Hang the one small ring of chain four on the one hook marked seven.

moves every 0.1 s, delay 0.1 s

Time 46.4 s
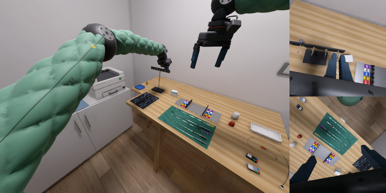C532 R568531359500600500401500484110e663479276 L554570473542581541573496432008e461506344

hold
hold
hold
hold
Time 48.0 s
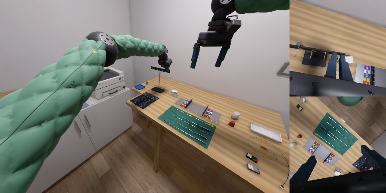C532 R568531359500600500401500484110e663479275 L555571474542581541573496432008e460511346

hold
hold
hold
hold
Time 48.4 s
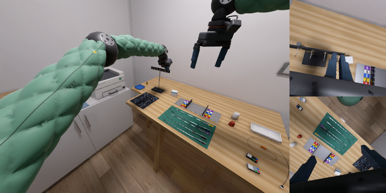C532 R568531359500600500401500485110e663479276 L555571474542581541573496432008e460511346

hold
hold
hold
hold
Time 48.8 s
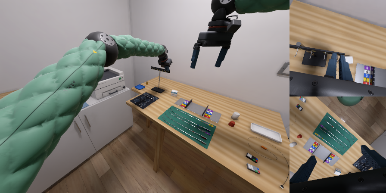C532 R568531359500600500401500485110e663479276 L555571474542581541573496432008e460511346

hold
hold
hold
hold
L499498498500500500506
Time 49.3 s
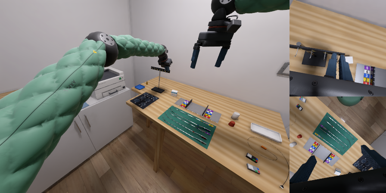C532 R568531359500600500401500485110e663479276 L555571474542581541573496432008e460511346

hold
hold
hold
L498497497
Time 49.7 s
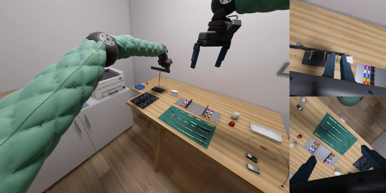C532 R568531359500600500401500484110e663479276 L555571474542581541573496432014e461511346

L495494494
L492488490
L487479484
L482471478500500500531e488476492
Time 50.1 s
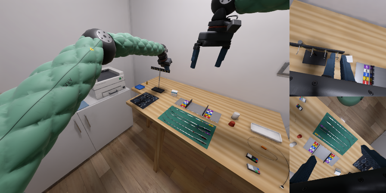C532 R568531359500600500401500485110e663479275 L554569472542581541573496432014e458508345

L478466474e488467486
L480466474e490471486
L484474480e493483491
L490485488e499496498
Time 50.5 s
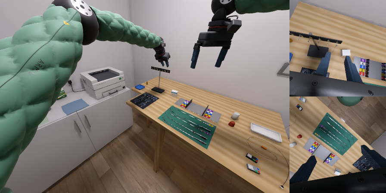C532 R569531359500600500401500484110e664479276 L546556463542581542574497432044e449489337

L495494495
hold
hold
hold
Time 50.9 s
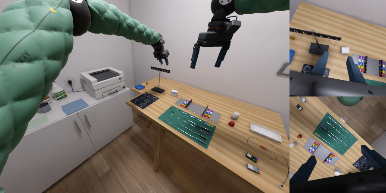C532 R569531359500600500401500484110e664479276 L544553460542581541574496432045e447485335

hold
hold
L499497498
hold
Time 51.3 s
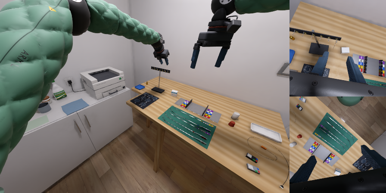C532 R568531359500600500401500484110e664479276 L544552460542581541573496432045e446485335

hold
L499498498
hold
hold
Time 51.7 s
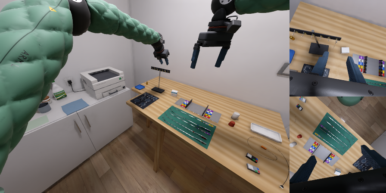C532 R569531359500600500401500485110e664479276 L544552460542581541573496432045e446485334

L499498498
hold
hold
hold
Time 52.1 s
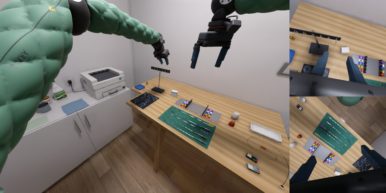C532 R569531359500600500401500484110e664479276 L544552460542581541573496432045e446485334

hold
hold
hold
hold
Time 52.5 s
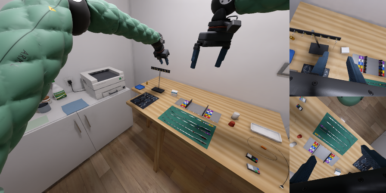C532 R569531359500600500401500485110e664479276 L544552460542581541573496432045e446485334

hold
hold
hold
hold
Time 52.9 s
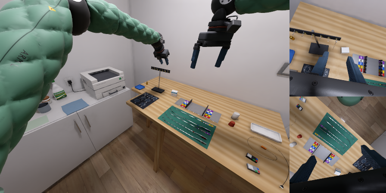C532 R569531359500600500401500484110e664479276 L544552460542581541573496432045e446485334

done
